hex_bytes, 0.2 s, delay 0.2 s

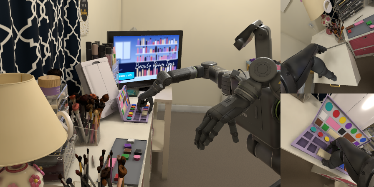R 39 543 1529, 0 100 0, -99 0 11, 21, tips 15 22 124, 15 72 125, 6 44 73, -10 40 65, -21 38 58. L 226 340 726, 0 100 0, 97 0 24, 96, tips 15 12 123, 21 -106 124, 4 -106 125, -13 -107 122, -28 -104 102. Camera 568, 1 28 96, 100 -3 0

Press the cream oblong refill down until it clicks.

8067FC800800800800C81800800800800800800800800800800800800800800800800800800800800800000800800800800800800800800800800800800800800800
